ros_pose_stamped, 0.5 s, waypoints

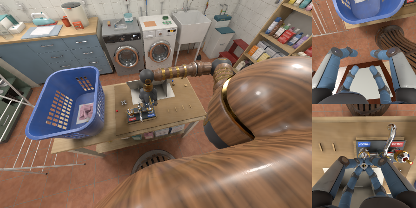R 499 -189 964, 0 0 -100, 87 50 0, 19, tips 0 -19 179, 19 0 179, 0 20 179, -19 0 180. L 385 479 1306, 0 0 -100, 34 -94 0, 60, tips 0 40 178, 40 0 178, 0 -40 179, -40 0 178. Base. Head -28 58. Camera 95 -31 1658, 46 -25 -85, -47 -88 0
right_pose: {position: {x: 0.4990, y: -0.1887, z: 0.9640}, orientation: {x: -0.502, y: -0.865, z: -0.001, w: 0.001}}
right_gripper: {position: 0.0194}
right_thumb: {thumb_x: 0.0000, thumb_y: -0.0194, thumb_z: 0.1789}
right_index: {index_x: 0.0192, index_y: -0.0004, index_z: 0.1792}
right_middle: {middle_x: 0.0000, middle_y: 0.0196, middle_z: 0.1791}
right_ring: {ring_x: -0.0194, ring_y: -0.0002, ring_z: 0.1796}
left_pose: {position: {x: 0.3855, y: 0.4794, z: 1.3063}, orientation: {x: 0.985, y: 0.172, z: 0.000, w: 0.002}}
left_gripper: {position: 0.0599}
left_thumb: {thumb_x: 0.0000, thumb_y: 0.0399, thumb_z: 0.1785}
left_index: {index_x: 0.0397, index_y: 0.0000, index_z: 0.1784}
left_middle: {middle_x: 0.0000, middle_y: -0.0395, middle_z: 0.1786}
left_ring: {ring_x: -0.0397, ring_y: 0.0000, ring_z: 0.1784}
base: {forward: 0.0000, left: 0.0000, turn_left: 0.000}
head: {pan: -0.489, tilt: 1.016}

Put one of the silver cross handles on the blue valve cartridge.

right_pose: {position: {x: 0.4988, y: -0.1882, z: 0.9520}, orientation: {x: -0.502, y: -0.865, z: 0.000, w: 0.001}}
right_gripper: {position: 0.0046}
right_thumb: {thumb_x: 0.0000, thumb_y: -0.0166, thumb_z: 0.1775}
right_index: {index_x: 0.0137, index_y: -0.0001, index_z: 0.1764}
right_middle: {middle_x: -0.0001, middle_y: 0.0141, middle_z: 0.1765}
right_ring: {ring_x: -0.0129, ring_y: 0.0000, ring_z: 0.1766}
left_pose: {position: {x: 0.3854, y: 0.4793, z: 1.3064}, orientation: {x: 0.985, y: 0.172, z: -0.001, w: 0.002}}
left_gripper: {position: 0.0600}
left_thumb: {thumb_x: 0.0000, thumb_y: 0.0401, thumb_z: 0.1785}
left_index: {index_x: 0.0401, index_y: 0.0000, index_z: 0.1785}
left_middle: {middle_x: 0.0000, middle_y: -0.0401, middle_z: 0.1784}
left_ring: {ring_x: -0.0401, ring_y: 0.0000, ring_z: 0.1785}
base: {forward: -0.0001, left: -0.0001, turn_left: 0.000}
